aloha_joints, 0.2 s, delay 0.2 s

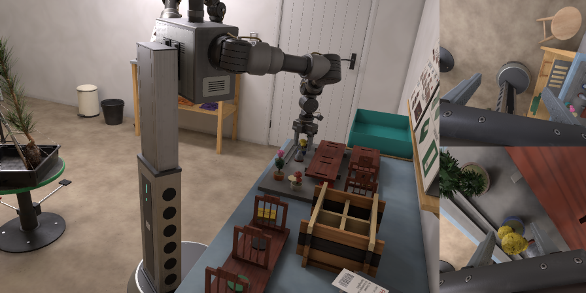R joints 83 16 -118 80 -60 -2 -34, 543 -167 61, 0 0 -100, 18 -98 0, 64. L joints 149 55 -126 136 -78 33 -166, 360 360 425, 0 0 -100, 50 -87 0, 110. Torso joints 887. Base. Camera -638 -1288 732, 49 77 -40, 85 -52 4
[2.609, 0.953, -2.191, 2.372, -1.369, 0.577, -2.895, 1.00, 1.456, 0.279, -2.061, 1.404, -1.044, -0.026, -0.601, 0.58, 0.887, 0.000, 0.000, 0.000]

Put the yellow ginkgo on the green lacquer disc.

[2.609, 0.953, -2.191, 2.372, -1.369, 0.577, -2.894, 1.00, 1.426, 0.269, -2.070, 1.369, -1.021, -0.037, -0.621, 0.58, 0.887, 0.000, 0.000, 0.001]
